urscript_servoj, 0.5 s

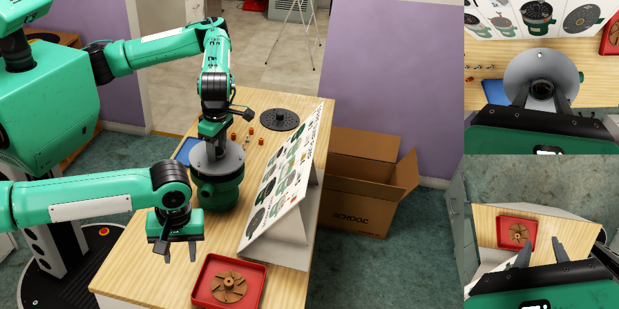R joints 112 33 -109 79 -71 86 -78, 687 -216 179, 1 0 -100, -86 -50 -1, 42. L joints 106 32 -95 96 103 -92 62, 594 125 187, 0 1 -100, -3 -100 -1, 48. Torso joints 605. Base. Camera 1014 -631 873, -34 70 -63, 90 45 1
servoj([1.9481, 0.5768, -1.9100, 1.3820, -1.2472, 1.4989, -1.3565]) # right
rq_move(157) # right
servoj([1.8488, 0.5615, -1.6544, 1.6796, 1.8005, -1.6135, 1.0822]) # left
rq_move(143) # left
set_torso([0.605])
set_base([0.000, 0.000, 0.0000])

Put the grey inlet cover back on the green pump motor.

servoj([1.9484, 0.5774, -1.9100, 1.3830, -1.2473, 1.4987, -1.3562]) # right
servoj([1.8311, 0.5654, -1.6607, 1.6921, 1.7832, -1.5972, 1.0905]) # left
rq_move(166) # left
set_base([0.000, 0.000, -0.0002])
